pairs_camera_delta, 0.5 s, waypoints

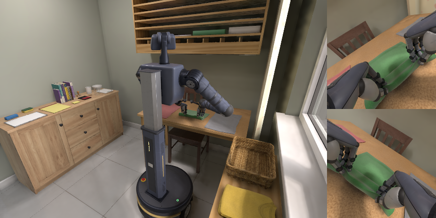R 343 66 1647, -14 86 49, 34 -42 84, 4, tips 15 33 126, 21 52 126, 4 52 127, -13 48 121, -28 49 109. L 227 43 1710, 22 93 29, -64 36 -68, 3, tips 16 -32 126, 21 -49 125, 3 -52 126, -13 -47 122, -27 -49 109. Base. Camera 788, -3 -92 -39

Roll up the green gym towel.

R: position x=+16 y=-18 z=+14 rotation rx=-14.7 ry=-2.7 rz=+7.9 grip=-4 thumb thumb_x=+1 thumb_y=+20 thumb_z=-7 index index_x=+0 index_y=-10 index_z=-4 middle middle_x=+1 middle_y=-7 middle_z=-3 ring ring_x=+0 ring_y=+0 ring_z=+0 little little_x=+0 little_y=+0 little_z=+0 | L: position x=+15 y=-19 z=+17 rotation rx=-14.7 ry=-2.9 rz=+8.1 grip=-3 thumb thumb_x=+1 thumb_y=-19 thumb_z=-6 index index_x=-1 index_y=+6 index_z=-3 middle middle_x=+1 middle_y=+5 middle_z=-2 ring ring_x=+0 ring_y=+0 ring_z=+0 little little_x=+0 little_y=+0 little_z=+0 | base forward=+0 left=+0 turn_left=+0.0
